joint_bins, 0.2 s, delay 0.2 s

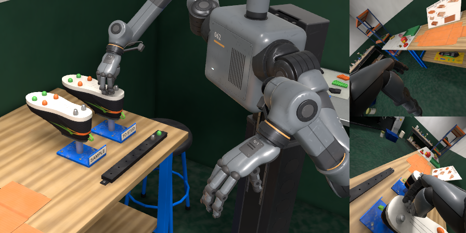R joints 72 128 -122 120 -27 27 85, 346 -407 193, 1 0 -100, 76 65 0, 1, tips 2 35 121, 23 46 120, 6 59 123, -14 42 57. L joints -6 50 42 131 65 -102 10, 408 475 383, 0 0 -100, -100 0 0, 96, tips 17 13 122, 29 -106 123, 6 -107 125, -18 -107 121. Torso joints 748. Base. Camera 880 1077 978, -42 -77 -49, -89 45 5

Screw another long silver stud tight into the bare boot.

124 134 135 133 123 131 134 7 121 121 129 128 127 127 128 133 129 128 127 129 127 127 130 128 129 127 127 255 128 128 128 128 128 128 128 128 128 128 128 128 128 128 128 128
